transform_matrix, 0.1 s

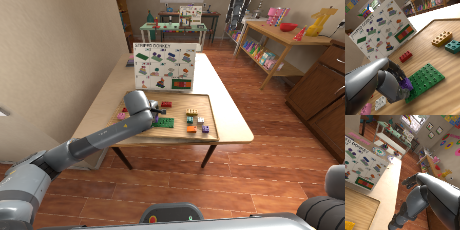R 644 -242 1152, 0 0 -100, 95 -30 0, 96, tips 17 -13 122, 29 106 123, 6 107 125, -18 107 121. L 535 71 778, 3 -1 -100, -99 12 -3, 26, tips 17 -26 123, 25 -68 125, 6 -68 124, -13 -42 57. Base. Camera 130 -4 1223, 68 -3 -73, -5 -100 0
right matrix: 0.304 0.953 -0.001 0.644 0.953 -0.304 0.001 -0.242 0.000 -0.001 -1.000 1.152; gripper: 0.096; thumb: 0.017 -0.013 0.122; index: 0.029 0.106 0.123; middle: 0.006 0.107 0.125; ring: -0.018 0.107 0.121
left matrix: -0.125 -0.992 0.028 0.535 -0.992 0.125 -0.006 0.071 0.003 -0.029 -1.000 0.778; gripper: 0.026; thumb: 0.017 -0.026 0.123; index: 0.025 -0.068 0.125; middle: 0.006 -0.068 0.124; ring: -0.013 -0.042 0.057
base: 0.000 0.000 0.000

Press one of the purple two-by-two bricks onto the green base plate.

left matrix: -0.125 -0.991 0.037 0.536 -0.992 0.124 -0.016 0.069 0.011 -0.038 -0.999 0.775; gripper: 0.011; thumb: 0.019 -0.045 0.118; index: 0.024 -0.059 0.123; middle: 0.006 -0.059 0.121; ring: -0.013 -0.041 0.057
